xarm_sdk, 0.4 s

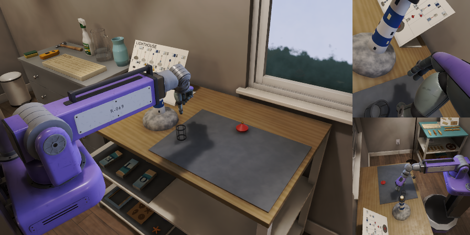R 603 161 949, 1 1 -100, 64 77 1, 57, tips 15 12 122, 24 83 123, 6 83 123, -9 31 78, -18 32 70. Camera 23 -703 1565, 45 71 -54, 81 -58 -9
arm.set_servo_cartesian([603.0, 160.6, 948.6, 179.2, 0.3, 140.1])
arm.set_gripper_position(517)
arm.move_thumb(14.5, 11.7, 121.8)
arm.move_index(23.7, 83.3, 122.9)
arm.move_middle(6.4, 83.4, 122.8)
arm.move_ring(-8.7, 31.4, 78.4)
arm.move_little(-18.1, 32.0, 70.1)

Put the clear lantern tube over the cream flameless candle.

arm.set_servo_cartesian([595.7, 128.1, 899.7, 179.6, 0.1, 148.9])
arm.set_gripper_position(520)
arm.move_thumb(14.6, 11.0, 121.7)
arm.move_index(23.7, 83.5, 122.9)
arm.move_middle(6.7, 83.7, 122.8)
arm.move_ring(-9.0, 31.2, 77.1)
arm.move_little(-17.9, 32.3, 70.8)
